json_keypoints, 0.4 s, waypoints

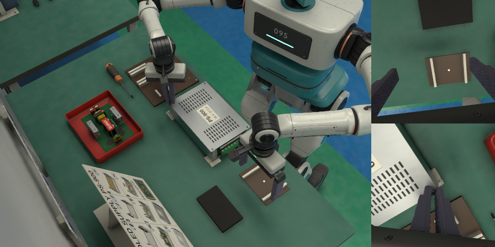R 416 -253 90, 0 0 -100, 57 -82 0, 8. L 519 191 167, 0 0 -100, -26 -97 0, 128. Base. Camera 1035 475 1267, -40 -43 -81, -65 75 -8
{"right": {"points": [416.2, -253.6, 209.6, 408.0, -242.0, 89.6, 423.8, -264.8, 89.6]}, "left": {"points": [518.6, 191.4, 287.5, 499.6, 119.8, 167.5, 537.5, 262.9, 167.5]}, "base": [0.0, 0.0, 0.000]}

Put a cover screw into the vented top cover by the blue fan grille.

{"right": {"points": [414.9, -252.1, 207.1, 409.4, -243.9, 87.0, 421.0, -260.7, 87.1]}, "left": {"points": [518.9, 191.2, 287.3, 500.0, 119.7, 167.3, 537.9, 262.7, 167.3]}, "base": [0.1, 0.0, 0.000]}
